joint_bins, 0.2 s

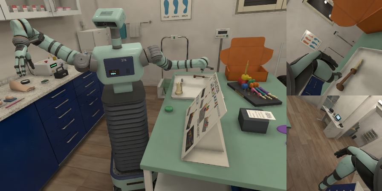R joints 48 129 -20 111 141 -77 42, 390 -401 396, 0 0 -100, 100 0 0, 81, tips 13 -10 103, 18 89 104, 3 90 105. L joints -45 28 67 98 43 -131 128, -207 704 85, -44 9 -90, 81 -40 -43, 17, tips 13 -25 104, 17 -54 105, 3 -54 105. Torso joints 247. Base. Camera 1216 57 600, -90 7 -44, 11 99 -8

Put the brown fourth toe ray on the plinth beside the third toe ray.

128 128 128 128 128 128 128 255 128 128 128 128 128 128 128 128 128 129 127 127 123 125 130 130 52 128 128 128 128 128 128 128 128 128 128 128 128 128
